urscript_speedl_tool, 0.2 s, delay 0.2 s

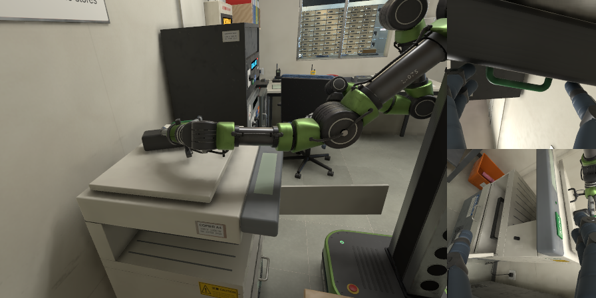R 360 395 919, -68 41 -61, -52 -85 1, 126, tips 0 -75 146, 12 74 147, -12 74 147. L -168 286 805, -14 15 98, -98 11 -16, 116, tips 0 67 145, 12 -66 147, -12 -66 147. Camera 1323, -3 44 90, 100 7 0

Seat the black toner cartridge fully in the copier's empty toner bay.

speedl(in_tool([0.000, 0.000, 0.000, 0.00, 0.00, 0.00]), a=5) # right
rq_move(0) # right
set_thumb([0.000, 0.000, 0.000]) # right
set_index([0.000, 0.000, 0.000]) # right
set_middle([0.000, 0.000, 0.000]) # right
speedl(in_tool([0.000, 0.000, 0.000, 0.00, 0.00, 0.00]), a=5) # left
rq_move(35) # left
set_thumb([0.000, -0.046, -0.001]) # left
set_index([0.000, 0.037, 0.000]) # left
set_middle([0.000, 0.000, 0.000]) # left
